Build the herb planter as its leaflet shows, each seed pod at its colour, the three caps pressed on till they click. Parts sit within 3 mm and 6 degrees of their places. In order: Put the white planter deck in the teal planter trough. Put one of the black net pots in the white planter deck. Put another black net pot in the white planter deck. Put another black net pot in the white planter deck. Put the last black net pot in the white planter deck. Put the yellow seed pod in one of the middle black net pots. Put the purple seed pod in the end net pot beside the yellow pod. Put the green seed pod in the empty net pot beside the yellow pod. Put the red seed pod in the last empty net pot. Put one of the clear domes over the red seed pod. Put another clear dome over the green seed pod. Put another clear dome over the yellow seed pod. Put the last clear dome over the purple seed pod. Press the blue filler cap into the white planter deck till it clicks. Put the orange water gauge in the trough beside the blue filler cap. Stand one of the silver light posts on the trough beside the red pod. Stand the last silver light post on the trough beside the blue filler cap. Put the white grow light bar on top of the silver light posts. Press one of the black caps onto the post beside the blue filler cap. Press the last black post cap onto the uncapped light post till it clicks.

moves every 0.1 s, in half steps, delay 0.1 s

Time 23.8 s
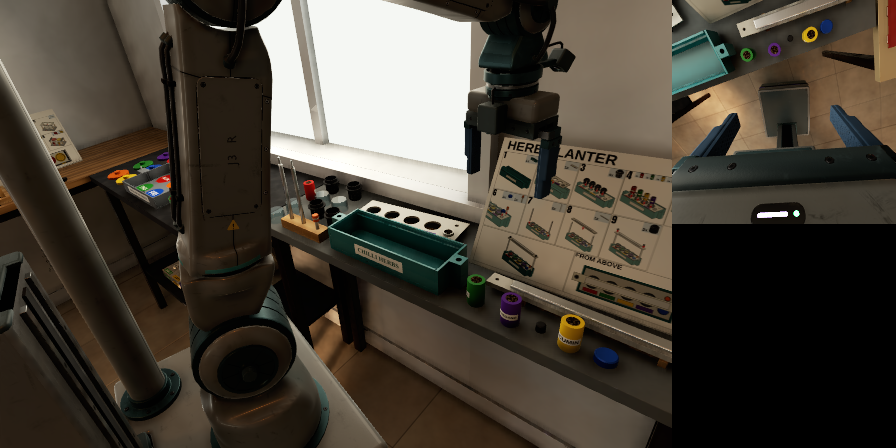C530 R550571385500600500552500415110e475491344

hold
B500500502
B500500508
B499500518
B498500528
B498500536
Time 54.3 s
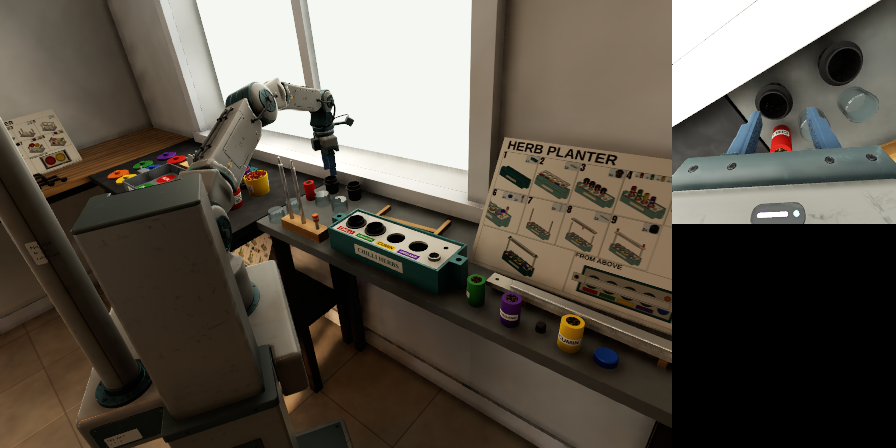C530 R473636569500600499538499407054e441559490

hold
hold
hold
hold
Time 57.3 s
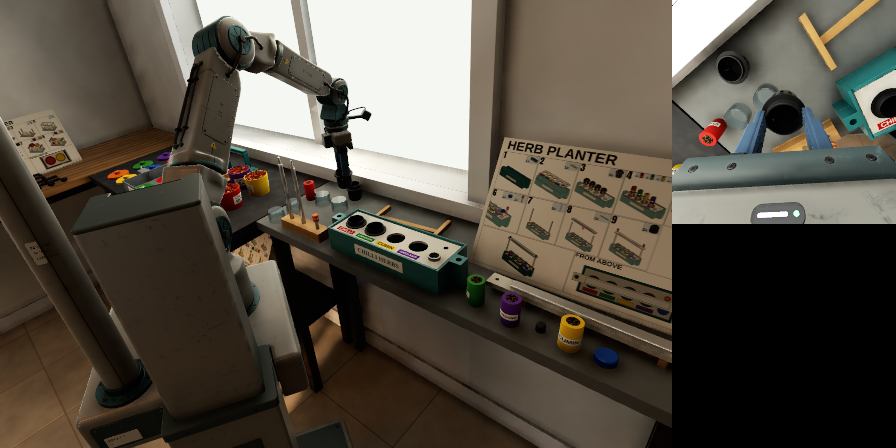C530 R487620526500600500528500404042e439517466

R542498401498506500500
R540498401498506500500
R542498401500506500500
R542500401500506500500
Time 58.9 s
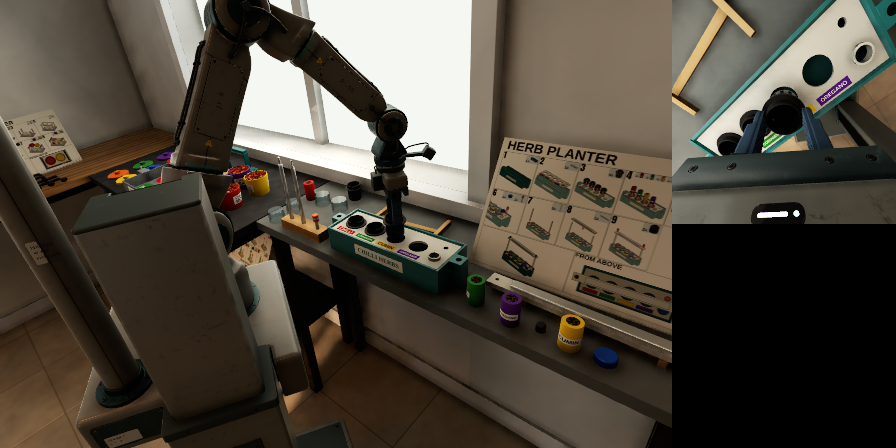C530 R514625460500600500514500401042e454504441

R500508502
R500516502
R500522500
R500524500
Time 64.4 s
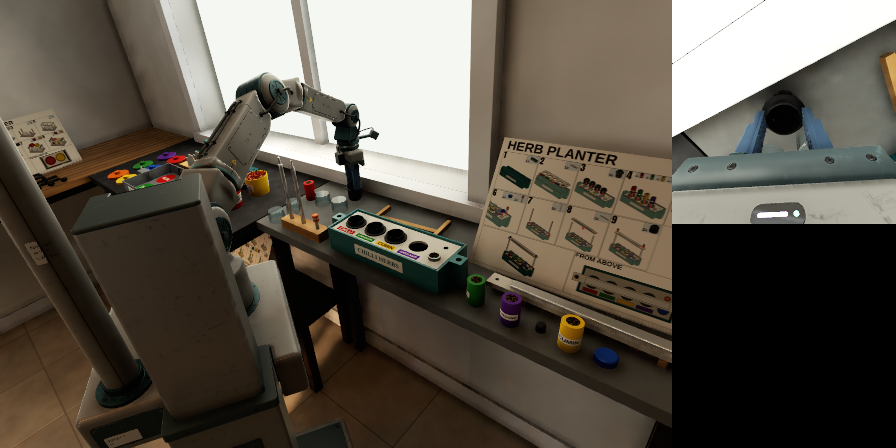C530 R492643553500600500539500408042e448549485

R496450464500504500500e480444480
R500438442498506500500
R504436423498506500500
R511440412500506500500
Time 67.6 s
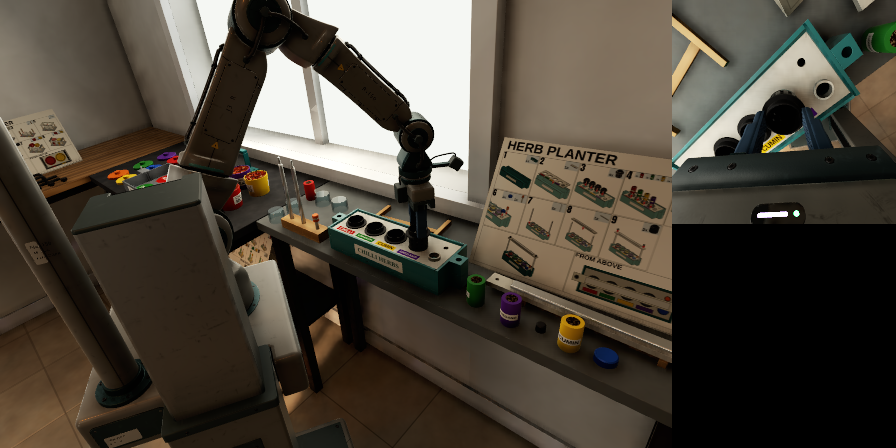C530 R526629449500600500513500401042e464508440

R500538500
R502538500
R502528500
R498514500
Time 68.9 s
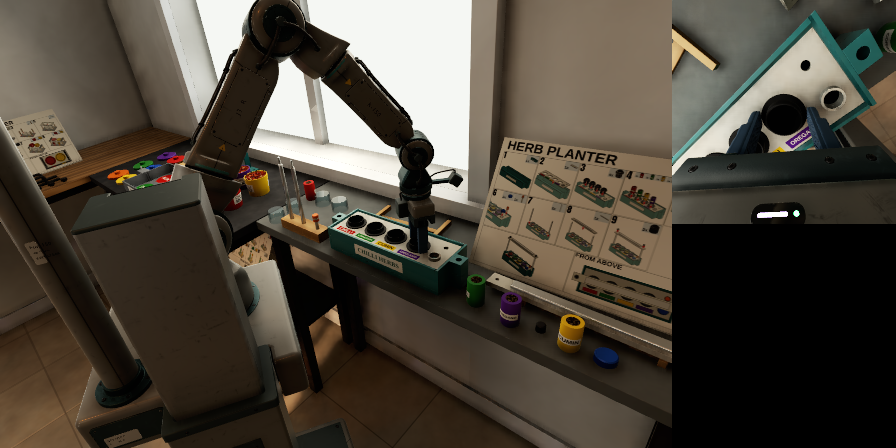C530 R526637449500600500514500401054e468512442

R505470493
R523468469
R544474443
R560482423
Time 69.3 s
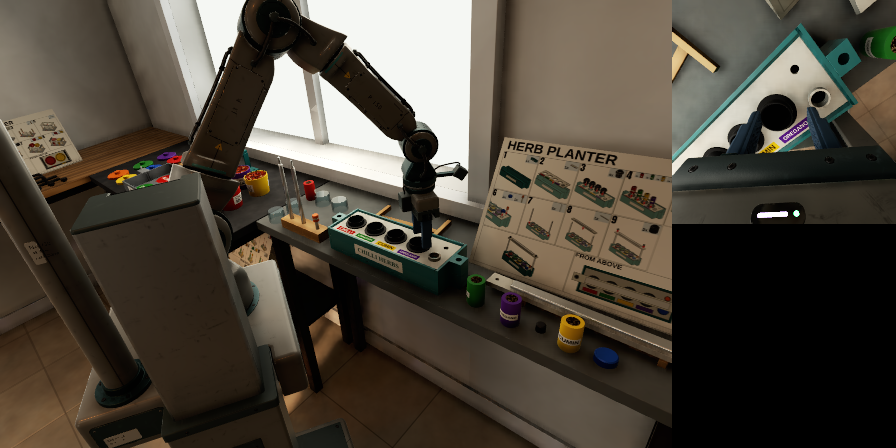C530 R529632445500600500514500401054e467510440

R564488417
R563492415
R565496415
R565498415
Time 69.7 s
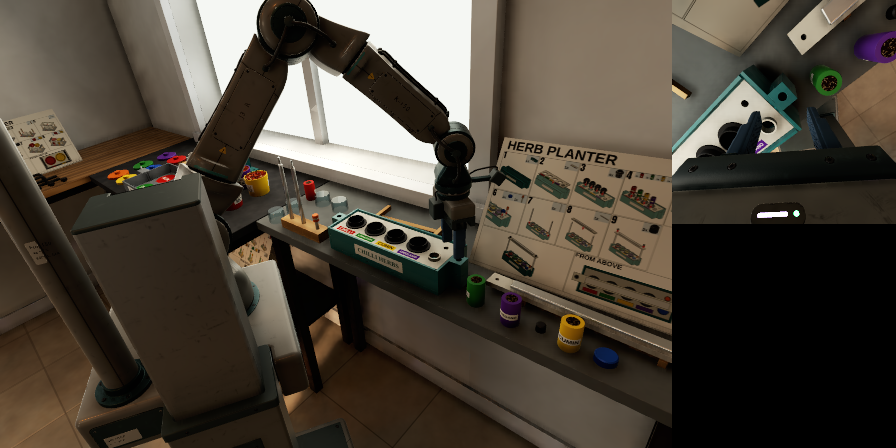C530 R545629425500600500514500401054e478513431

R566500417
R566500417
R566502417
R563502415
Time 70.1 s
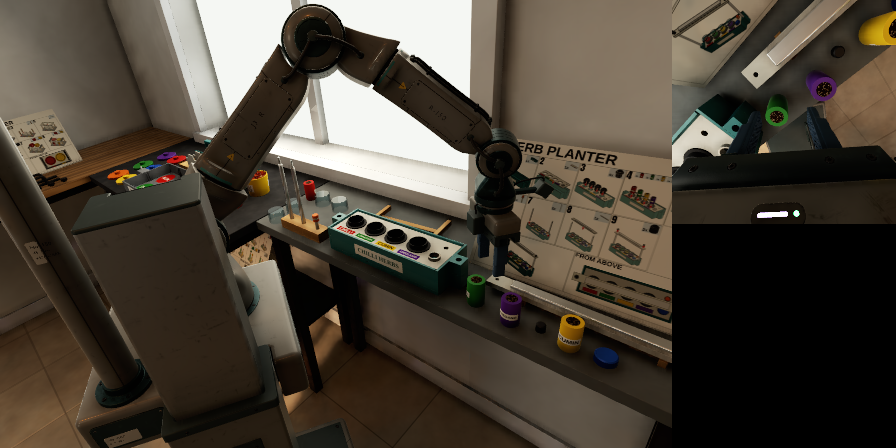C530 R559629407499600500514500401054e488520423

R563504415500500498497
R565506415
R566510417
R560516423
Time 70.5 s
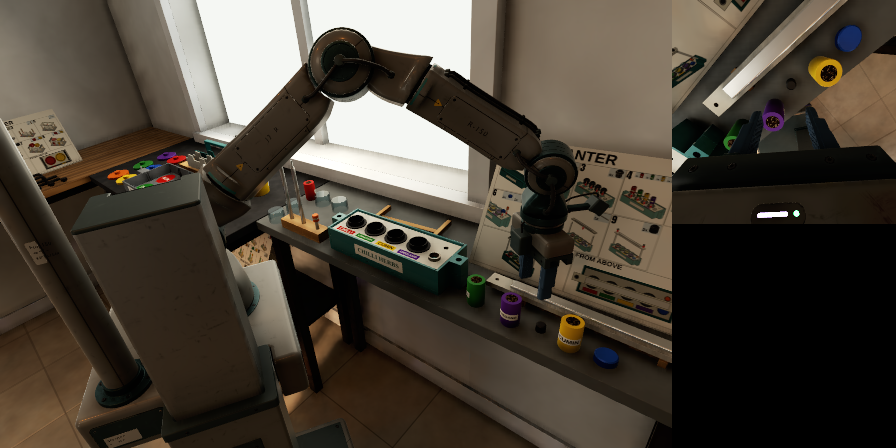C530 R573631389500600500514500401051e499529412

R551522434
R534526458
R516526480
R505516493
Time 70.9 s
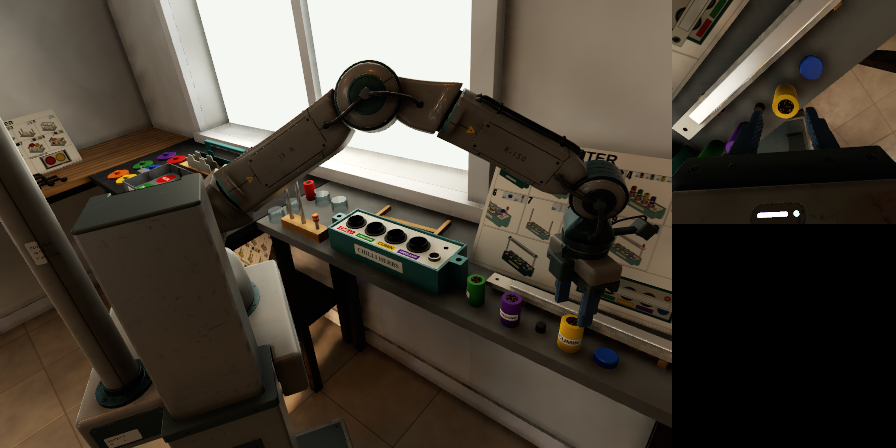C530 R580635380499600500514500401051e505538406

hold
hold
hold
R500508502
R500516502
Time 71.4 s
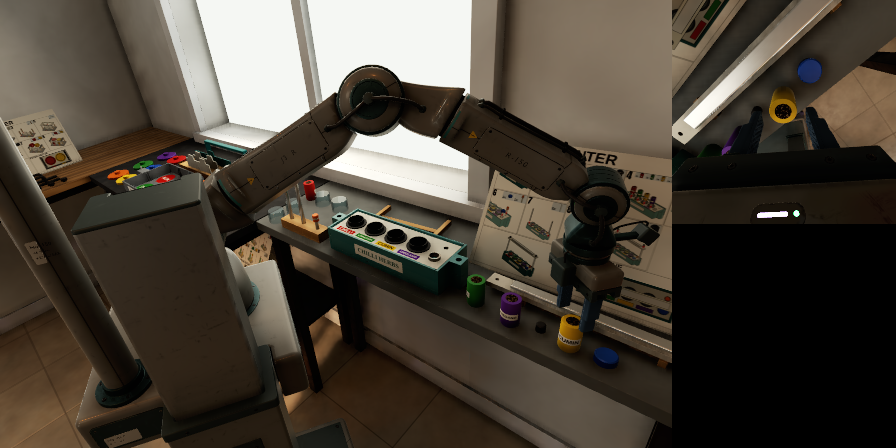C530 R581636379500600500514500401051e506539405

R502522502
R502522500
R500518500
R498512500
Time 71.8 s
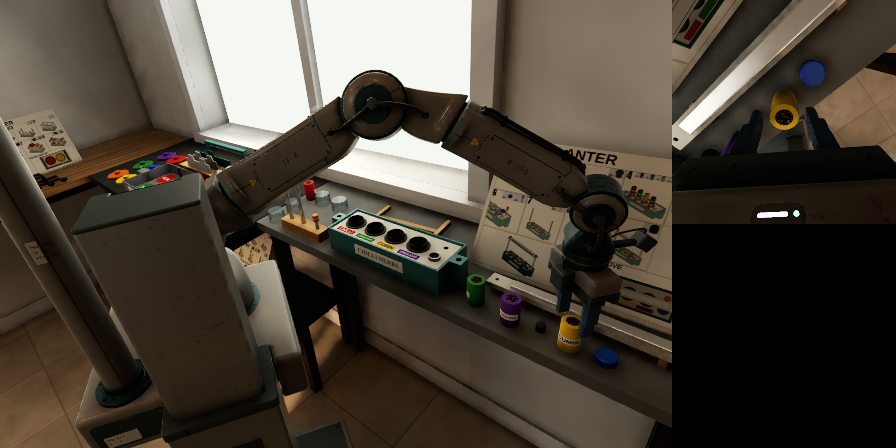C530 R581641379500600500514500401051e507542405

hold
hold
R500500500500500500474
hold
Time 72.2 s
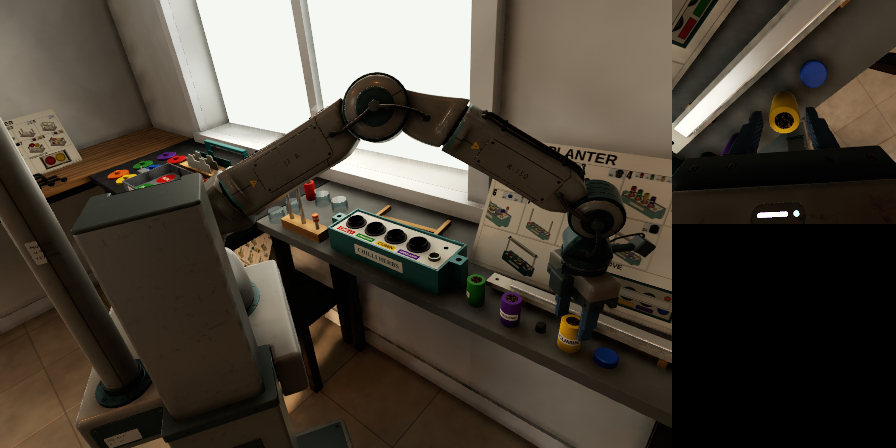C530 R581642380500600500514500401051e507542405

hold
hold
R500496500
R500480502
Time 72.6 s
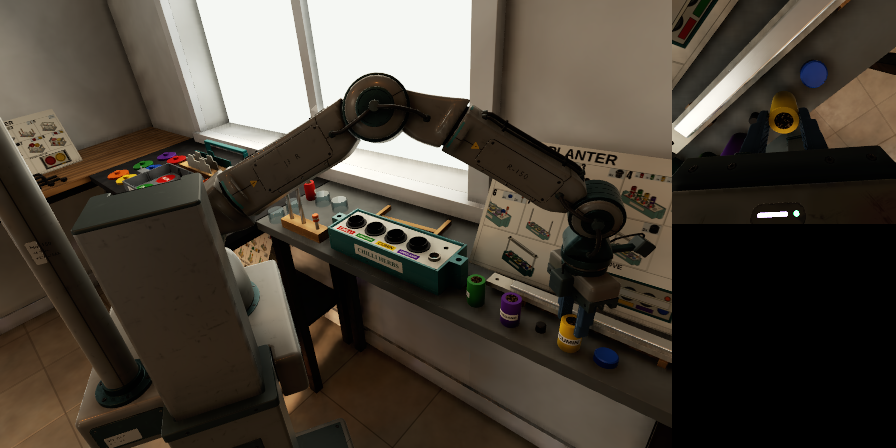C530 R581642380500600500514500401035e507542405

R494462505
R480440522
R466428542
R450432562
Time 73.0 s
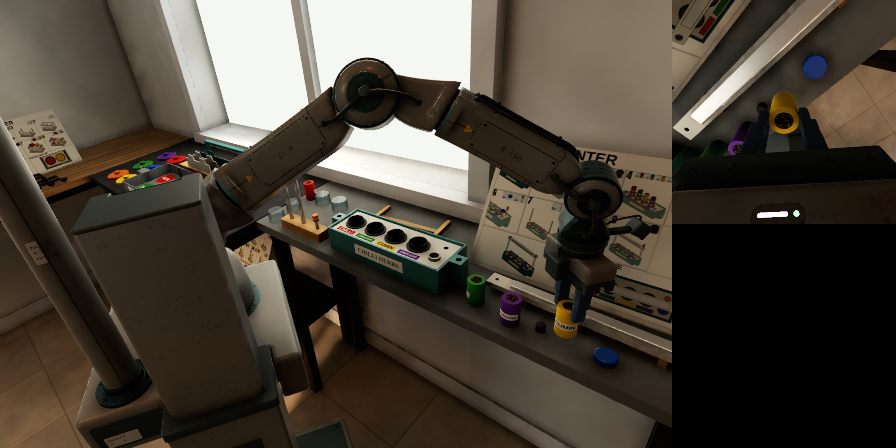C530 R578633383500600500514500401035e504537407

R438446575
R430460584
R429470586e439446555
R429480588e439454551
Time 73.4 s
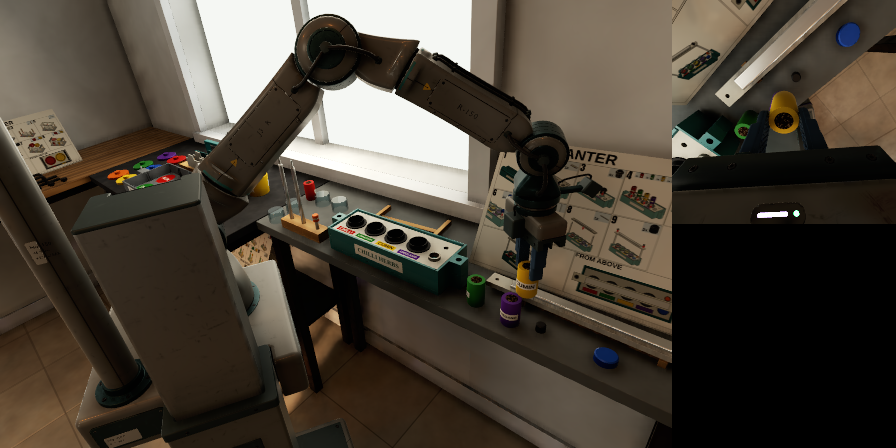C530 R563621401501600500514500401035e489519419

R429484590
R427486588
R427488588
R427490588
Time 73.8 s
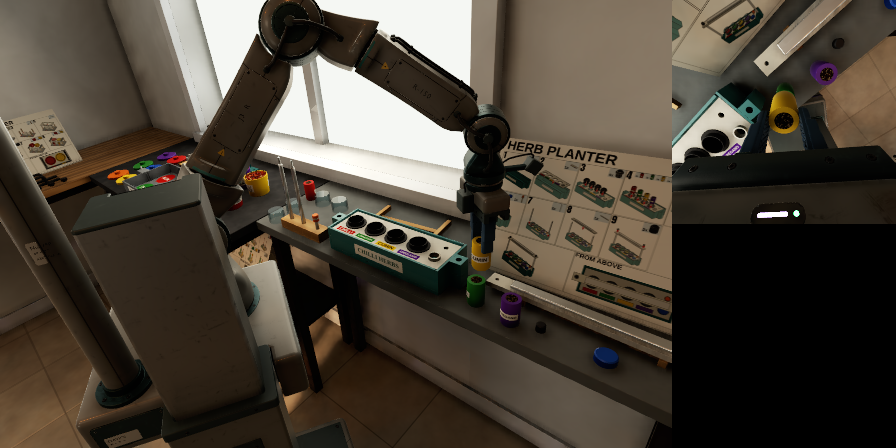C530 R548618420501600500514500401035e475510427

R427490588
R427490588
R427492590
R427494590
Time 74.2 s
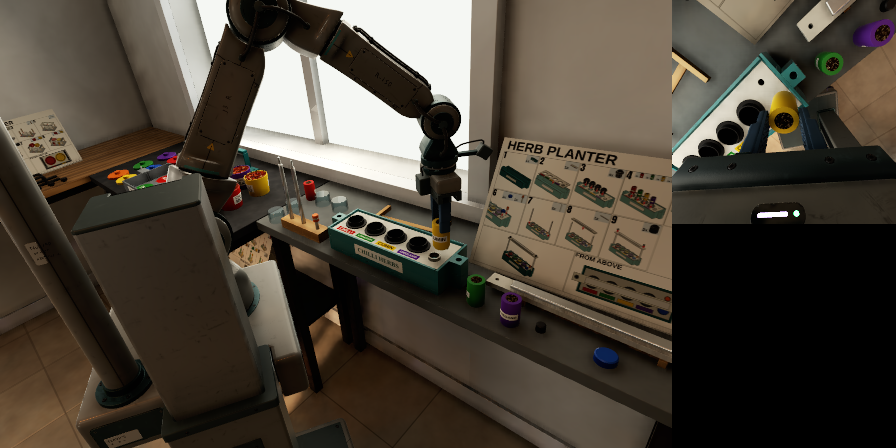C530 R534617436501600500514500401035e465505432

R427496588
R430502584
R438508577
R456516555
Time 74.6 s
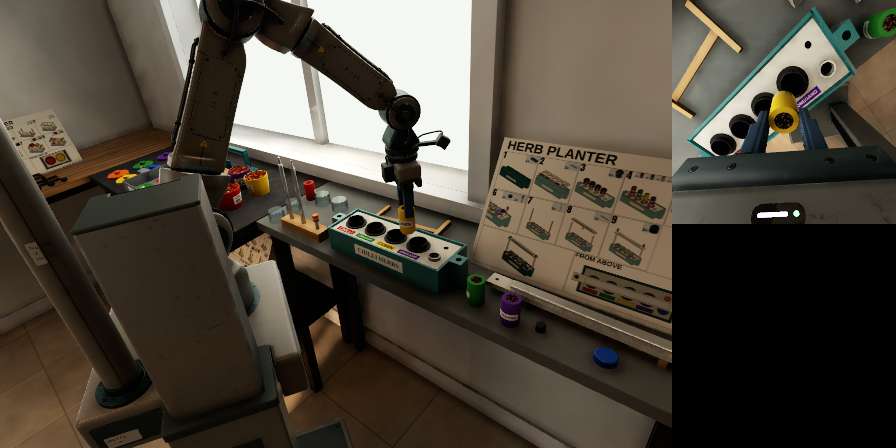C530 R517617456501600500514500401035e452502437

R475518531
R491514511
R496506502
hold
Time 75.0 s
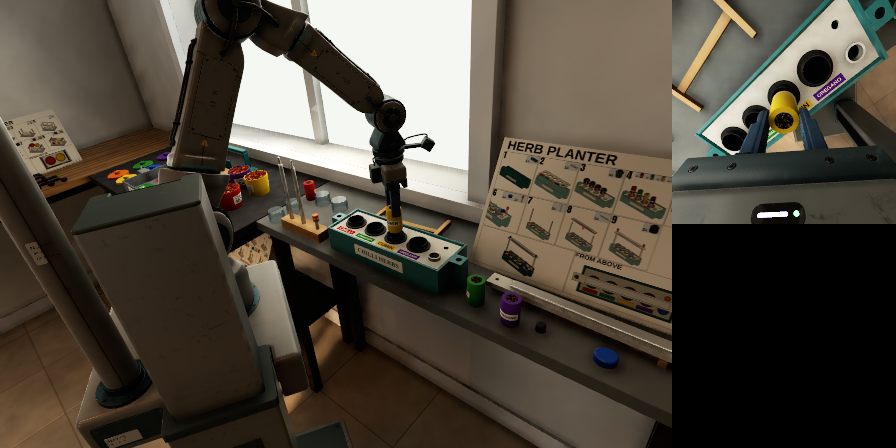C530 R514620460500600500514500401035e451502439

hold
R500506500
R500516502
R500520502
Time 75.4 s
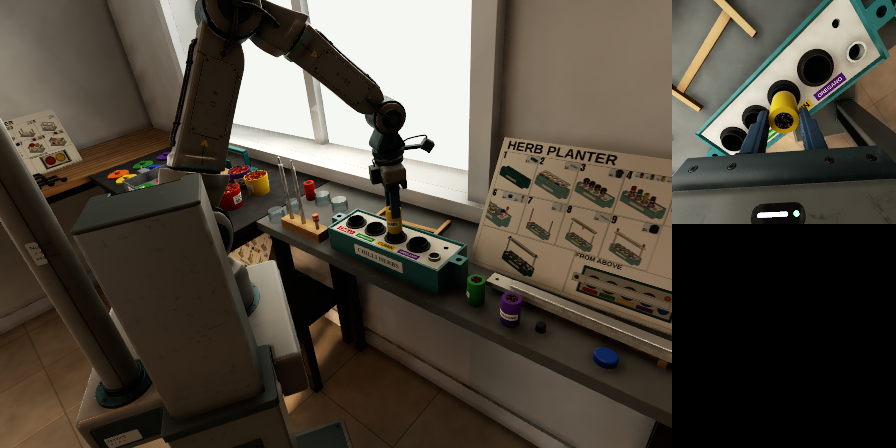C530 R514621460500600500514500401035e452503440

R500520500
R500526500
R500534500
R502540500
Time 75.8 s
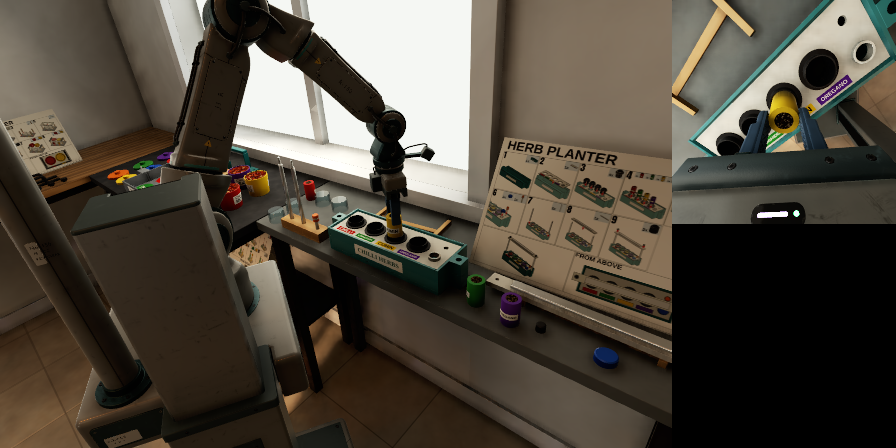C530 R514626460500600500514500401035e454504441

R500538500
R500532500
R500524500
R500514500
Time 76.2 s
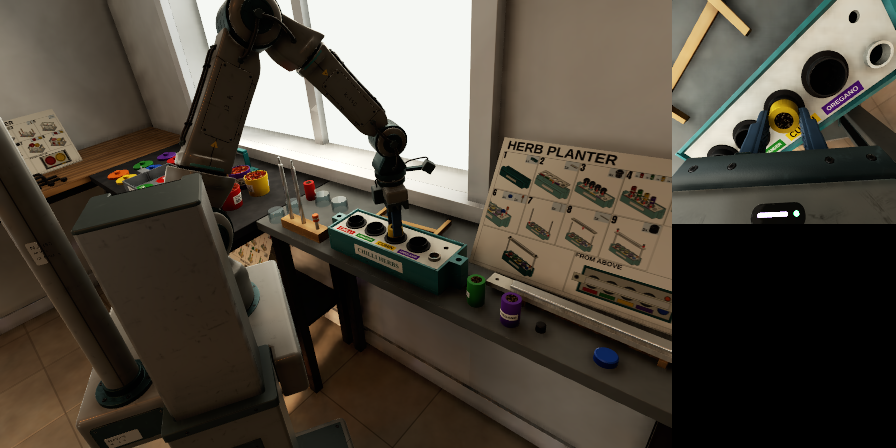C530 R514633460500600500514500401035e458508444

hold
hold
R500502500500500500511
hold
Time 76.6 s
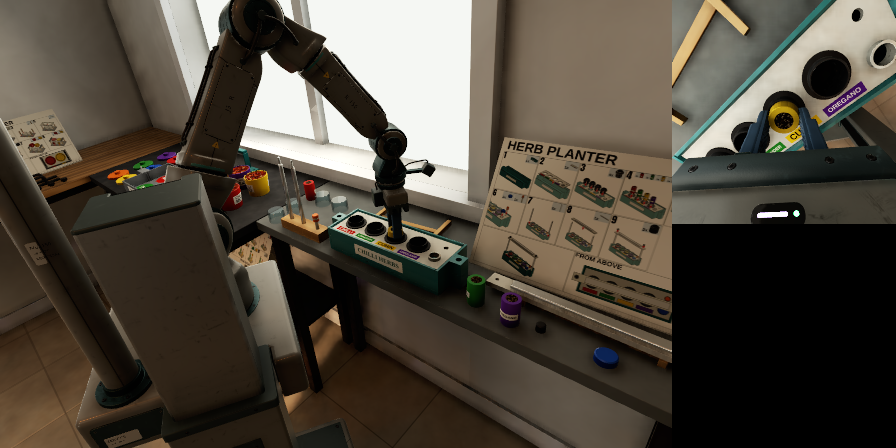C530 R514634460500600500514500401046e459509445

hold
hold
R500490500
R500474498
